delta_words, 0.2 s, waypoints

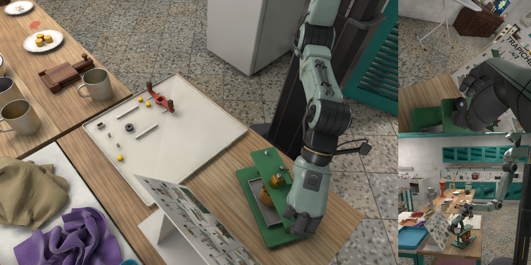R 254 672 263, 0 100 0, -32 0 -95, 44, tips 22 24 149, 30 88 150, 8 87 150, -13 48 79. Base. Camera 823, 0 79 61, 100 0 0

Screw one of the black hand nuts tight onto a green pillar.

R right 3 down 2 away 5 tipaway 0 close 8t498500500i500490500m500490500r500501500
